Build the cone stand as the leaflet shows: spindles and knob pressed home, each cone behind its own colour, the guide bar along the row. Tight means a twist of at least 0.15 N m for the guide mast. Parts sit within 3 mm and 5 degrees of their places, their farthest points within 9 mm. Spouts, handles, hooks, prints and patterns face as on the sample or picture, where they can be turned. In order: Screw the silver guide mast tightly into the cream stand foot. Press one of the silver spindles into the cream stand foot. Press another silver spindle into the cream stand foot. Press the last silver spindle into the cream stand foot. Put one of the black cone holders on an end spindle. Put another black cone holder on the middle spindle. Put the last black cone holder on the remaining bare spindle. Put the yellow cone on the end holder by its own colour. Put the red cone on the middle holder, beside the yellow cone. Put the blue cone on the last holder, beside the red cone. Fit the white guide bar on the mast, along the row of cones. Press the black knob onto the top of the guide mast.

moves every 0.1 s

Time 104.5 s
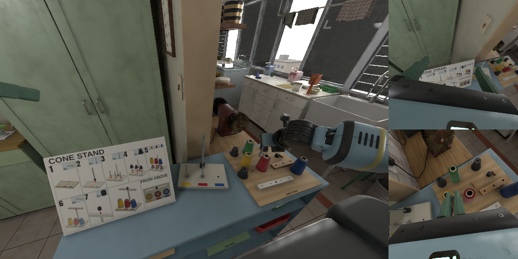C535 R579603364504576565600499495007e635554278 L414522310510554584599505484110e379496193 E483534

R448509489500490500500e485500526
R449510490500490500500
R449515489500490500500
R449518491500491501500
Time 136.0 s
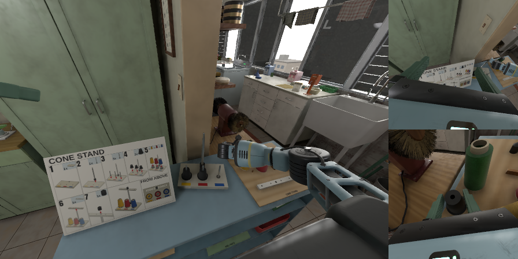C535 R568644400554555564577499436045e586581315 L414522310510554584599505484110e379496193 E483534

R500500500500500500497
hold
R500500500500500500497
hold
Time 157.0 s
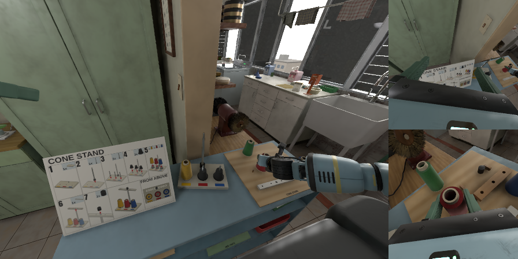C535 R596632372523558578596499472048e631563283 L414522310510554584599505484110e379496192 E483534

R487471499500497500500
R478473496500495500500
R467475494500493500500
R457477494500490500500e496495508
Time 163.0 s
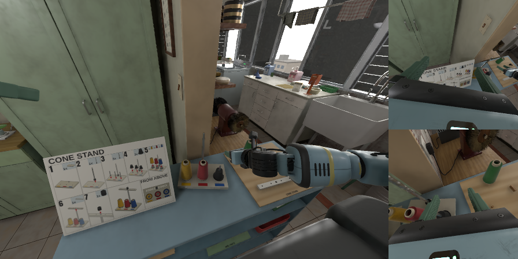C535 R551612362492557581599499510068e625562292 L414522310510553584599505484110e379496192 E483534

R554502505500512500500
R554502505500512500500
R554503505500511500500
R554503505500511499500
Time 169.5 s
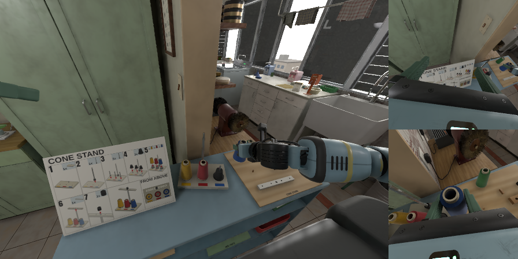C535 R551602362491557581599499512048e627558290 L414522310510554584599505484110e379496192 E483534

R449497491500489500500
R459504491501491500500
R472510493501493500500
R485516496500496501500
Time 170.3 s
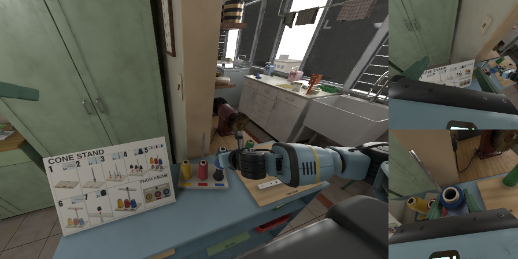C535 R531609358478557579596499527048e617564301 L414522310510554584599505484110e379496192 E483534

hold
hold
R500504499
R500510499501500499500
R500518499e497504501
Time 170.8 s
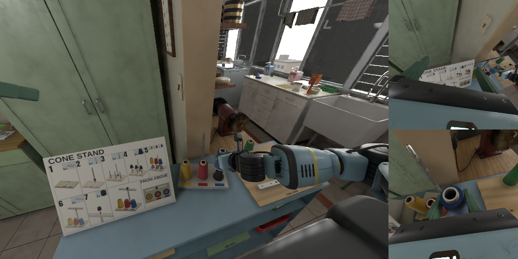C535 R531613358479557580596498527048e617565301 L414522310510554584599505484110e379496192 E483534

R500523499
R501524500
R500526500
R500524500
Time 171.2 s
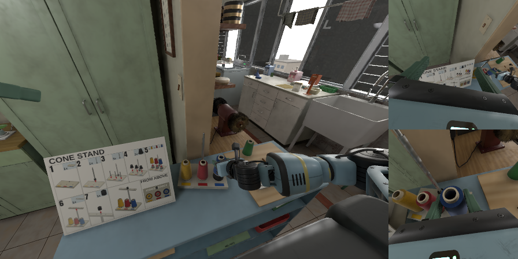C535 R531624358479557580596498527048e615570302 L414523311510554584599505484110e378496193 E483534

R500523499
R500519500
R500514500
R500508500
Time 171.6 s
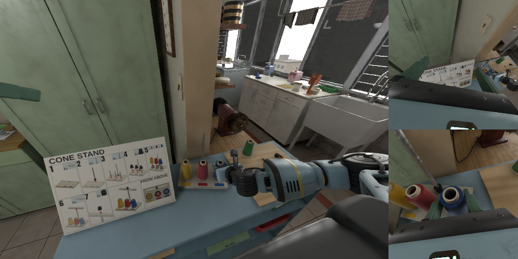C535 R531631358478556580596498527048e614574302 L414523310510554584599505484110e379496193 E483534

hold
hold
hold
R500501499499500500516
hold
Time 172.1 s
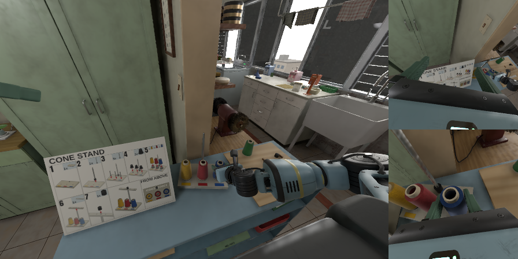C535 R531632358478557580596498527055e614574302 L414523311510554584599505484110e379496193 E483534

hold
hold
hold
hold
R500484500
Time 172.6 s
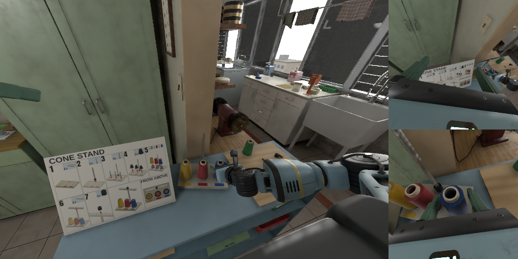C535 R531631358479557579596498527064e614574302 L414523310510554584599505484110e379496193 E483534

R500469500500500500497
R503465500499502500500
R506470500497504499497
R512479500496506499500
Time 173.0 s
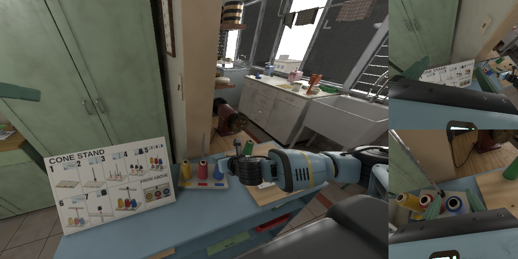C535 R533617358482559579597498523058e616568302 L414523311510553584599505484110e379496193 E483534

R517488500494509499497
R523495499492512498500
R526499499491514499497
R527503498490516499500
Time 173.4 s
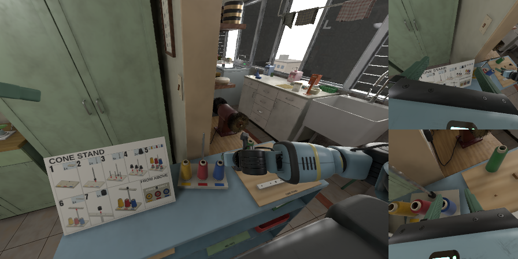C535 R543615357497569573600499505052e618564300 L414523311510554584599505484110e379496193 E483534

R527505498490516499497e502493500
R527506497491515500500
R527507497491515501497
R526508497491516502500
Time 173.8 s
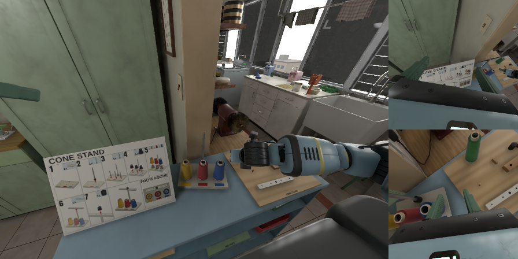C535 R555618356513578561598499481046e620562299 L414522310510554584599505484110e379496193 E483534

R525509496491516502497
R525510496491516502500
R525510496491516503500
R525510496491515504500
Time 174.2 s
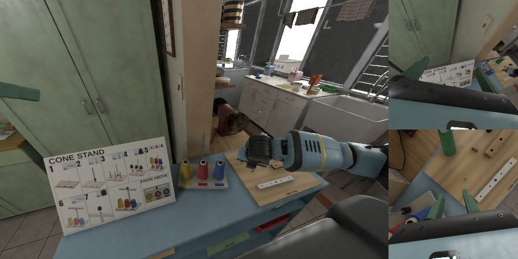C535 R566622354522586545591499458043e622562296 L414522310510554584599505484110e379496193 E483534

R525510496491515504500
R524511495492515504500
R523511495492516504500
R523511496493516505500
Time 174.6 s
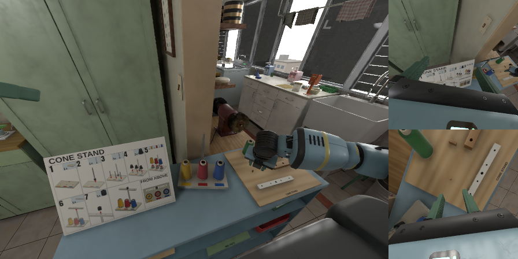C535 R576627351525593529578498438043e625561293 L414522310510554584599505484110e379496193 E483534

R523511496493515506500
R523511495493515506500
R522511495494516506500
R522511495495516507500
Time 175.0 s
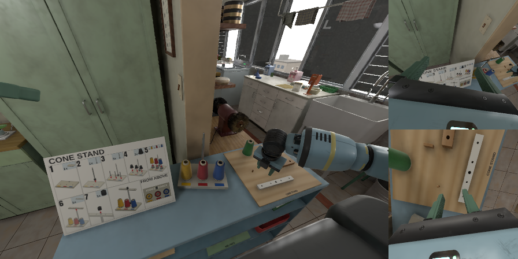C535 R586632349521597514561499421043e628561289 L414522310510554584599505484110e379496193 E483534

R522511495495515508500
R522511496495515508500
R521511496495516507500
R521511496496516508500
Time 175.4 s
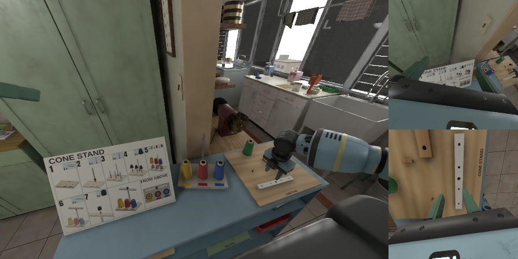C535 R596637347511599504541499409043e631560284 L414522310510554584599505484110e378496193 E483534

R520511496497515508500
R518509496497513507500
R513507498498509505500
R507504499499505503500
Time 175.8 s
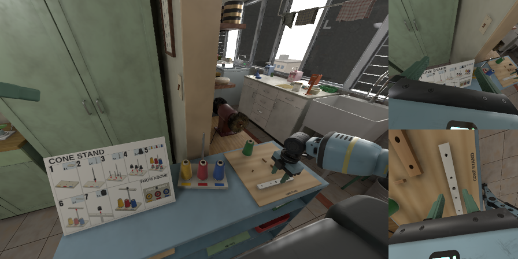C535 R603640345502600499525499403043e633559281 L414522310510553584599505484110e378496193 E483534

hold
hold
hold
R500510499
R501521499
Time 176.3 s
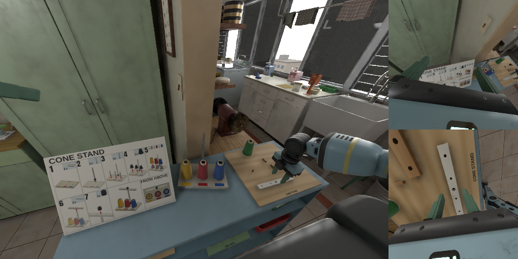C535 R603641345501600499524499403043e633559281 L414522310510554584599505484110e379496193 E483534

R501524499
R501521500501500500500
R500512500
hold
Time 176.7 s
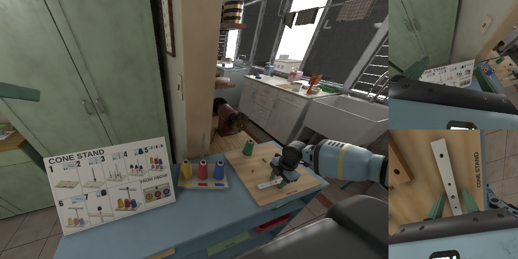C535 R603650344501600499524499403043e632562282 L414522310510554584599505484110e379496193 E483534

R500500500
R500500500500500500496
hold
R500500500500500500496
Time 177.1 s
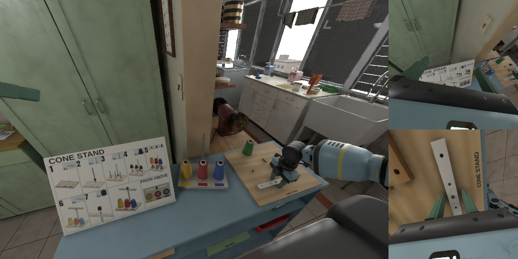C535 R603650345501600500524499403035e632562282 L414522310510554584599505484110e379496193 E483534

hold
R500500500500500500496
hold
R500500500500500500496
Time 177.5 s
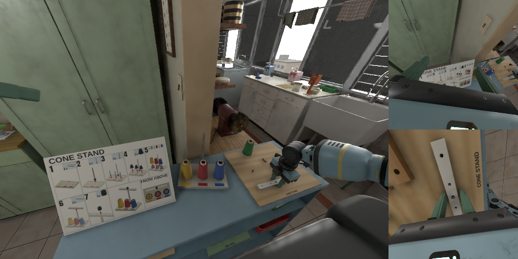C535 R603650345501600500524499403027e632562282 L414522310510554584599505484110e379496193 E483534

hold
R500500500500500500496
hold
R500500500500500500496
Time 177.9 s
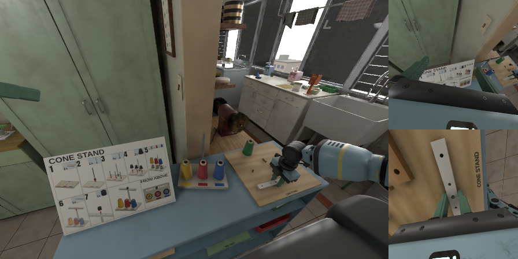C535 R603650345501600500524499403023e632562282 L414522310510554584599505484110e379496193 E483534

hold
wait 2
R498487500500500500496
R494473501
R486464503500501500500
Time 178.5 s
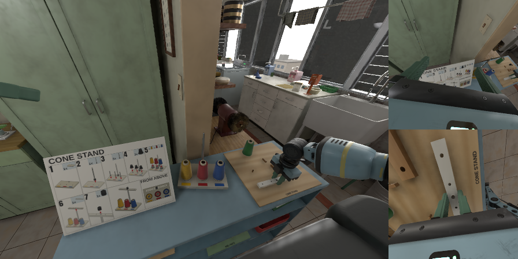C535 R602645345501600500524500403022e633560281 L414522310510554584599505484110e378496193 E483534

R477463503499502500500
R469463505499503500500e494494511
R464465507500503500500
R461466508500503500500
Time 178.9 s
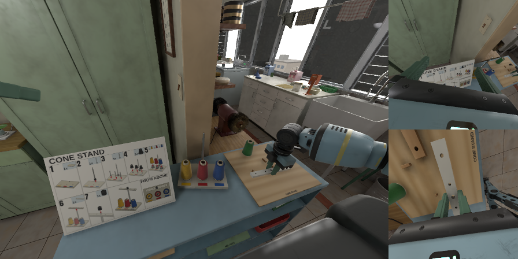C535 R592631347501600500520499402022e631558285 L414522310510553584599505484110e379496193 E483534

R461469507499503500500
R460469507500504500500
R459469508500504500500
R458470508500503501500
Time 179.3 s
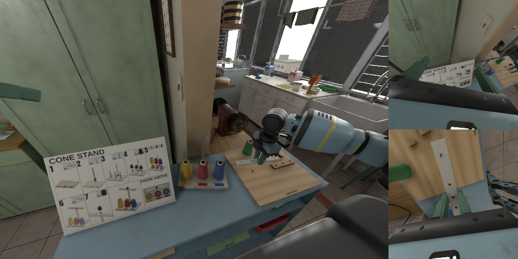C535 R572615352501600500514499401022e623558296 L414523311510554584599505484110e379496193 E483534

R459470508500503501500
R459470508500504500500e474491526
R458471509500504500500
R458472509500503500500
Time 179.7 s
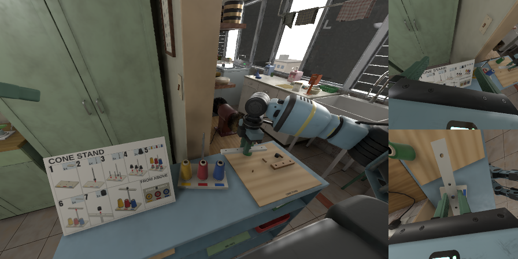C535 R553602355501600500509500400022e612555307 L414522310510554584599505484110e379496193 E483534

R458471510500503500500
R458472511500504500500
R458473511500504500500
R457474513500504501500
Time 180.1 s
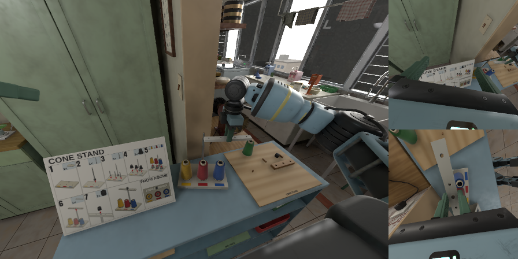C535 R537591360501600500504500400022e595551317 L414522310510554584599505484110e379496192 E483534

R457476514500504501500
R460480515500504500500e457484512
R464486516501503500500
R473495515501502500500
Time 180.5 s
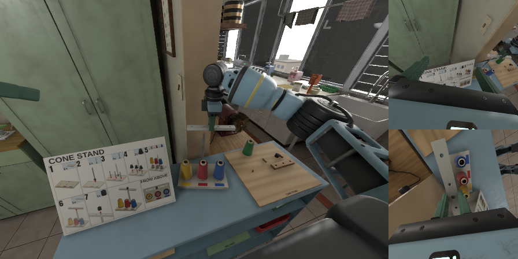C535 R519581367501600499498499400022e576544323 L414522310510554584599505484110e379496192 E483534

R482505511500502499500
R490512507
R496516503
R499512501
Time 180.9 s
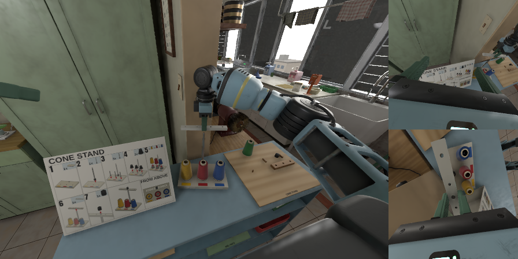C535 R512584371502600499495499400022e570546324 L414522310510554584599505484110e379496193 E483534

hold
hold
hold
R501504500
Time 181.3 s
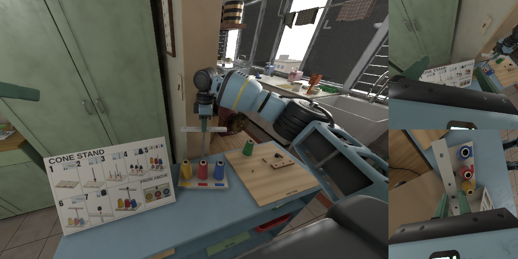C535 R512586371502600500496500400022e570547324 L414522310510553584599505484110e379496193 E483534

R501508500
R501509500501501501500
R500508500
R500507500500500500500
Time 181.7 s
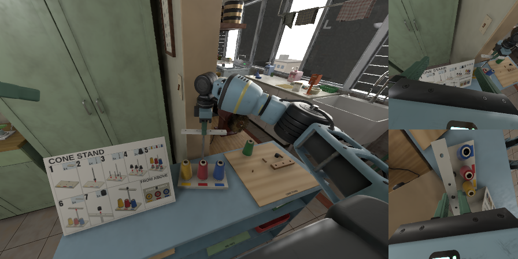C535 R512590371501600500495500400022e571549324 L414522310510554584599505484110e378496193 E483534

R500508500
R500510500
R500511500
R500512500
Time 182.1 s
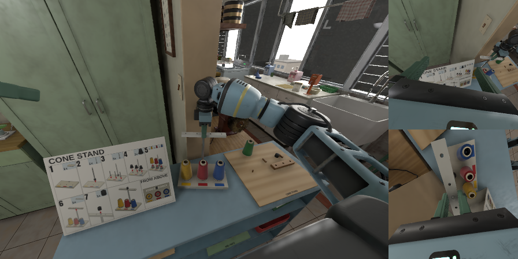C535 R512594371501600500495500400022e571551324 L414522310510554584599505484110e379496193 E483534

R500511500
R500506500
R500502500
hold
hold
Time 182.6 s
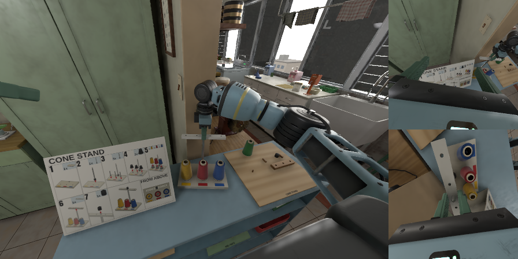C535 R512596371501600500495500400022e572552324 L414522310510553584599505484110e379496193 E483534

R500501500500500500516
hold
R500500500
hold
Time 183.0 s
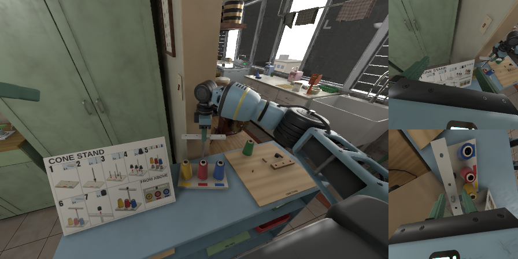C535 R512597371501600500495500400038e572552324 L414522310510554584599505484110e379496193 E483534

hold
hold
R500487500
R502475499500500500503
R508474497500499499500e505484499
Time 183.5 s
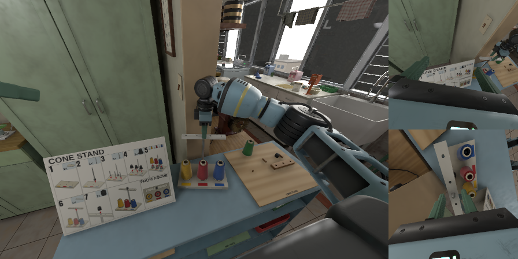C535 R512593371501600500495500400038e572550324 L414522310510554584599505484110e379496192 E483534

R517482496500498497500
R529490496500497495500
R539497497500496493500
R548504501500494491500e528491492
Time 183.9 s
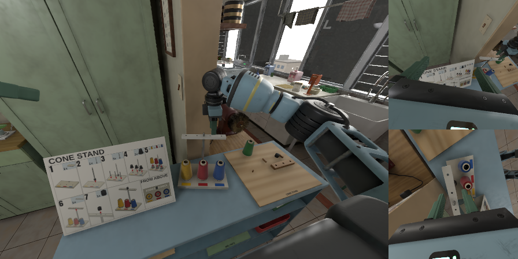C535 R522586369507600500499501400041e580546323 L414522310510554584599505484110e379496193 E483534

R554510505500493489500e528491491
R555514508501494488500e526498492
R554519509501494487500e523505493
R553520511501494487500e520506493
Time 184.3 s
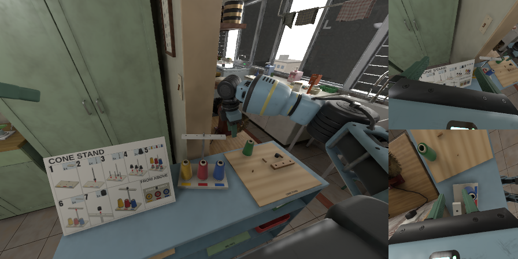C535 R545591371523597502508500400041e591545319 L414523310510554584599505484110e378496193 E483534

R551521513502493487500e519506492
R550524513503493487500e518508492
R550525513503494488500e517508492
R550524513503494488500
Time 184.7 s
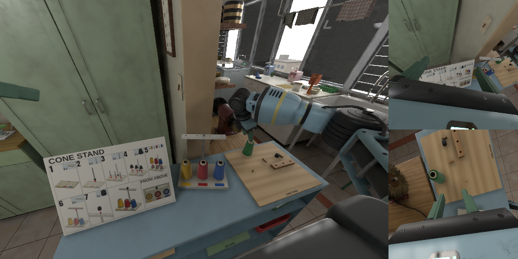C535 R571602377543590509519500402041e599548315 L414522310510553584599505484110e379496193 E483534

R549526513503494487500
R548526513503494487500
R547526513504495488500
R547527513505495488500
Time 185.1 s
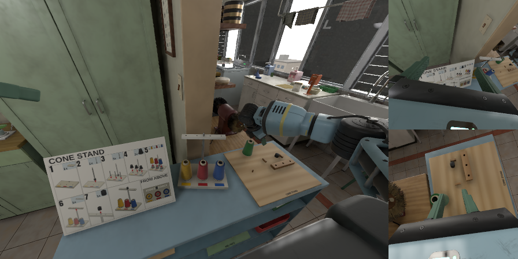C535 R593613382558580516528499404041e605553312 L414523310510554584599505484110e379496193 E483534

R547528513505494488500
R546527513504494489500
R546527513505494489500
R546528513505494489500
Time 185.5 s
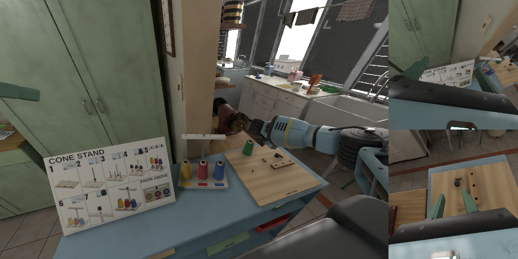C535 R613625387569567527536499407041e608560309 L414522310510554584599505484110e379496193 E483534

R544529512505495489500
R537524510505496491500
R528519508504496493500
R515510505
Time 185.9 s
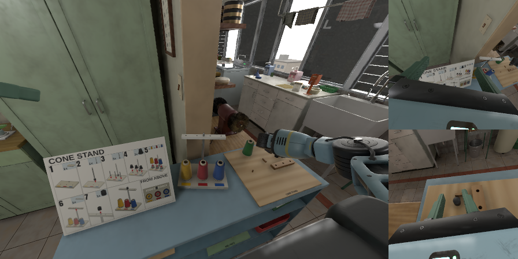C535 R630636391576555535543499410041e608567308 L414522310510554584599505484110e378496193 E483534

R504503502501499499500
hold
hold
R500511500
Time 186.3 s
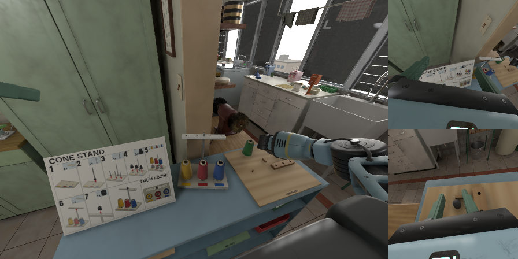C535 R631636392576554537544499410041e608567308 L414522310510553584599505484110e379496193 E483534

R500522500
R499525500e488511505
R500520500
R500512500
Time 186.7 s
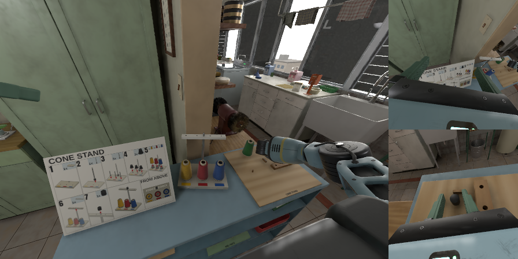C535 R631645392576553537544499410041e603572310 L414522310510554584599505484110e379496193 E483534

hold
hold
R500499500500500500460
hold
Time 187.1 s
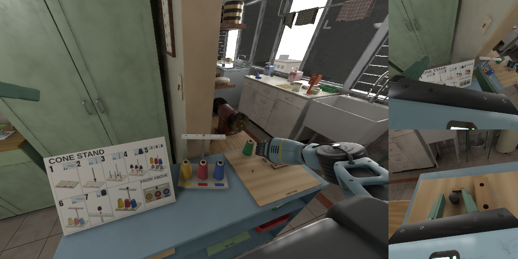C535 R631647392576554537544499410035e603573310 L414522310510553584599505484110e379496193 E483534

R500500500
hold
hold
hold
R497487500500499500500
